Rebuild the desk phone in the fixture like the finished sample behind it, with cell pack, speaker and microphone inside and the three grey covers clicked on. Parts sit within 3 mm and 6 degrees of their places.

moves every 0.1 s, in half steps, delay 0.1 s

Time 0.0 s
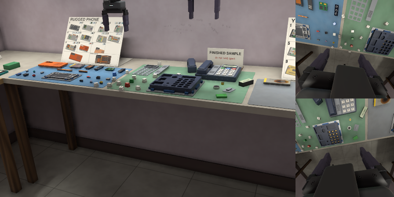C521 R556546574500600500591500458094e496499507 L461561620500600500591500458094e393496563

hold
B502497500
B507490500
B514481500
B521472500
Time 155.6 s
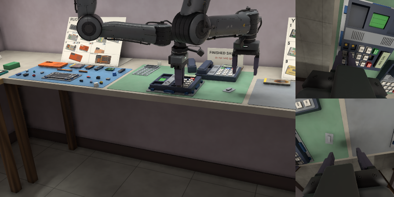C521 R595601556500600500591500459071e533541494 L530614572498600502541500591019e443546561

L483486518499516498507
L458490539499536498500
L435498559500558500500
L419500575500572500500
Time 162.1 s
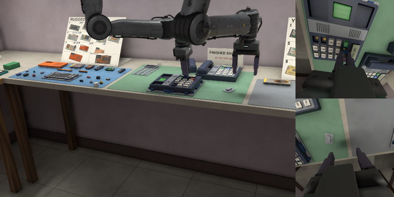C521 R595601556500600500591500459071e533541494 L540611594509599505541492591013e450546561

L500506500
L500502500
hold
hold
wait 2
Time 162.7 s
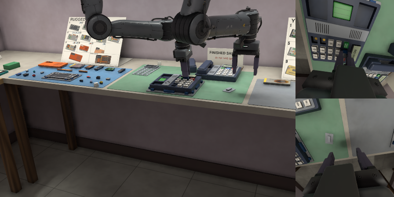C521 R595601556500600500591500459071e533541494 L540612594510599505541492591013e451546561

hold
L500500500496500500500
L500500500490502504500
L502500499482502509500
L500500500477502512500
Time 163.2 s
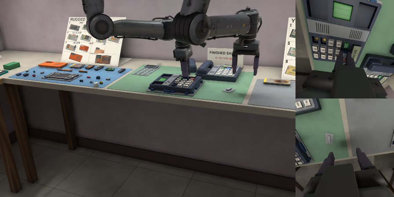C521 R595601556500600500591500459071e533541494 L540612593506600497542500591013e455545558

L502500499480502510500
L500502500487502506500
L499504498
L499504498498500501500
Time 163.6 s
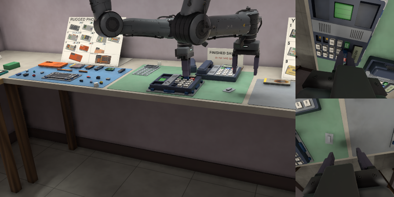C521 R595601556500600500591500459071e533541494 L540613593502599486543512590013e461544557

L497506499
L498504501498500504500
L501502502495500510500
L501502502495500510500
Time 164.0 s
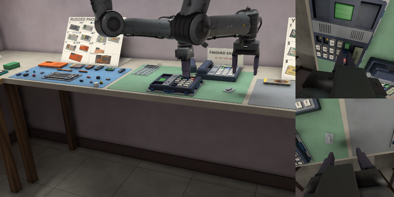C521 R595601556500600500591500459071e533541494 L540613593499599485542514589013e462544558

hold
hold
hold
hold
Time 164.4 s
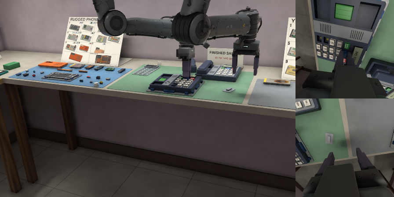C521 R595601556500600500591500459071e533541494 L540614593496598483542517589013e465544560

L500500500501500502510
L500500500500500500506
hold
hold
hold
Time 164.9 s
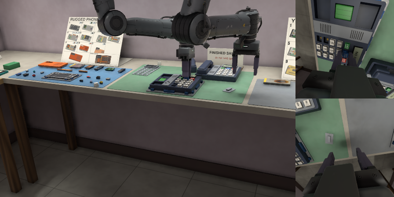C521 R595601556500600500591500459071e533541494 L540614593496598483542517589023e465544560

hold
hold
hold
hold
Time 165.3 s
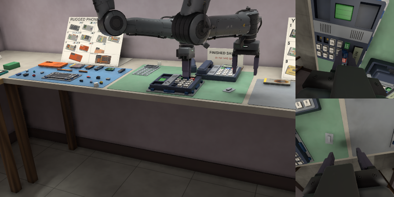C521 R595601556500600500591500459071e533541494 L540614593496598483542517589019e465544560

hold
L500498500
L497490507501506502500
L493482519503518501507
L485484549506540499500
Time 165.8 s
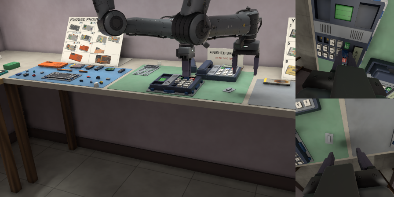C521 R595601555500600500591500459071e533541494 L540613594495598483543517588019e464544560

L477490577508564498500
L470494596509578495500
L469498603509586495500
L468500604509590495500
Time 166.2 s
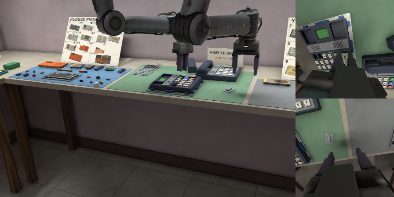C521 R595601556500600500591500459071e533541494 L535610609492599492578511562026e462544568

L469500603506590494500
L468498604503588493500e494490555
L469498606503588493500
L469498606501590495500
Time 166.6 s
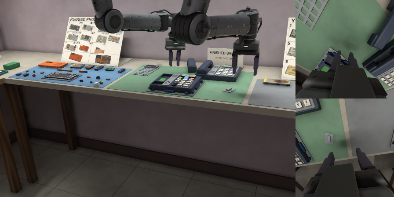C521 R595601555500600500591500459071e533541494 L528610633494600502600506498026e459543580

L468500604501590497500
L469500603501590497500
L469498606501590497500
L470498605499590498500
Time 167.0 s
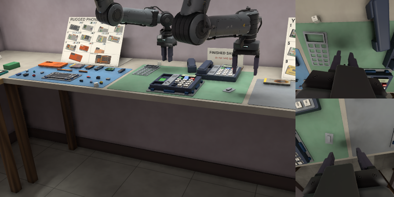C521 R595601555500600500591500459071e533541494 L521610656500600505575503434026e458536598

L470500600499586498500
L473506587500574500500
L478516572500560500500
L483520557500548500500e552434546
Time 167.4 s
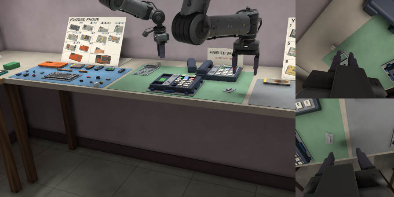C521 R595601556500600500591500459071e533541494 L514610678504600503520502402026e461521619

L489522540501532502500e550452524
L493522519501518502500
L497514502501508502500
hold
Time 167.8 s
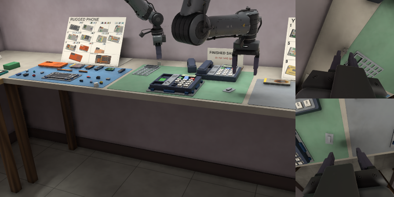C521 R595601556500600500591500459071e533541494 L511615688504600502493502400026e472509626

hold
L499502498
hold
hold
hold
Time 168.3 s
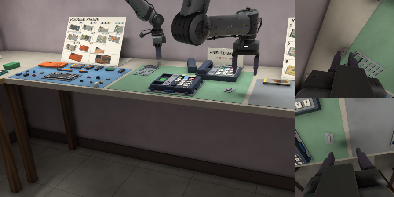C521 R595601556500600500591500459071e533541494 L511615687504600502492503400026e471509626

L500494500497500499500
L498484501494498501500e499496503
L499466503490496506500e503488505
L498456501486496508500e510476513
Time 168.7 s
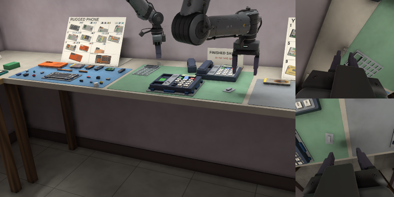C521 R595601556500600500591500459071e533541494 L511612688502600499494499400026e471509626

L501464502487498506500e512476512
L500478500490500504500e509486506
L500490496495500503500
hold
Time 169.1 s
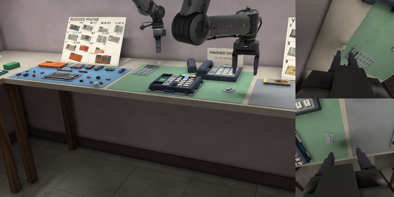C521 R595601556500600500591500459071e533541494 L511606688499600491495491401026e473505628

hold
hold
R500506500 L498506501
R500518500e503518498 L500520500e499518498
R500534500e500536500 L502534499e497536499
